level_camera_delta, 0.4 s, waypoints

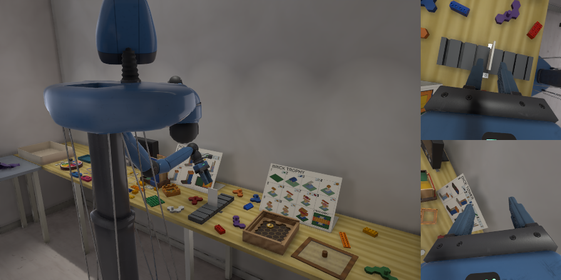R -175 246 1856, 12 59 79, 59 -69 43, 70. L -20 705 1612, 43 85 -31, -55 -3 -83, 32. Base. Camera 881, 0 26 96, 100 1 0

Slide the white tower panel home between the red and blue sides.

R499500500 L506502494500503500500 B500500500
